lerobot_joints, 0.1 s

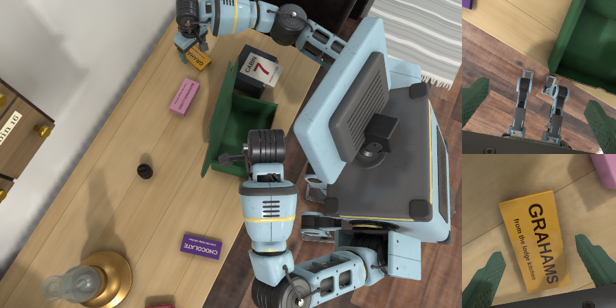R joints 136 30 -92 41 -86 97 -133, 696 -356 39, 2 0 -100, 57 82 1, 81. L joints 160 26 -80 96 125 -109 80, 422 94 238, 0 0 -100, 0 -100 0, 110. Torso joints 255. Base. Camera 461 319 1104, 4 -29 -96, -99 -15 0
{"right_j1.pos": 136.0, "right_j2.pos": 29.6, "right_j3.pos": -92.1, "right_j4.pos": 41.5, "right_j5.pos": -86.4, "right_j6.pos": 97.2, "right_j7.pos": -133.2, "right_grip.pos": 74, "left_j1.pos": 160.2, "left_j2.pos": 25.7, "left_j3.pos": -80.0, "left_j4.pos": 96.4, "left_j5.pos": 125.1, "left_j6.pos": -108.8, "left_j7.pos": 79.6, "left_grip.pos": 100, "t1.pos": 254.8, "forward.pos": 0.0, "left.pos": 0.0, "turn_left.pos": 0.0}

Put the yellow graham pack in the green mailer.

{"right_j1.pos": 135.8, "right_j2.pos": 29.7, "right_j3.pos": -92.1, "right_j4.pos": 41.6, "right_j5.pos": -86.4, "right_j6.pos": 97.1, "right_j7.pos": -133.1, "right_grip.pos": 74, "left_j1.pos": 160.2, "left_j2.pos": 25.7, "left_j3.pos": -80.0, "left_j4.pos": 96.4, "left_j5.pos": 125.1, "left_j6.pos": -108.8, "left_j7.pos": 79.6, "left_grip.pos": 100, "t1.pos": 254.7, "forward.pos": -0.1, "left.pos": 0.1, "turn_left.pos": 0.0}
